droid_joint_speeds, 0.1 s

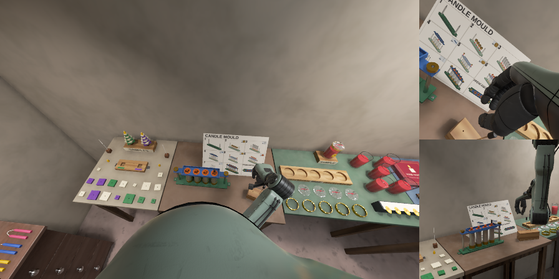R joints 58 1 118 25 -89 -37, 395 -321 233, 1 0 -100, 96 -26 1, 17, tips 19 38 149, 31 75 150, 8 74 150, -13 48 80. Torso joints 824. Base. Camera 105 -13 998, 62 -11 -78, -17 -99 0

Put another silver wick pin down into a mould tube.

[0.35, 0.17, -0.30, 0.16, -0.02, -0.34, 0.85, 0.000, 0.000, 0.000, 0.000, 0.000, 0.000, 0.000, 0.000, 0.000, 0.000, 0.000, 0.000, 0.000, 0.000, 0.000, 0.00]
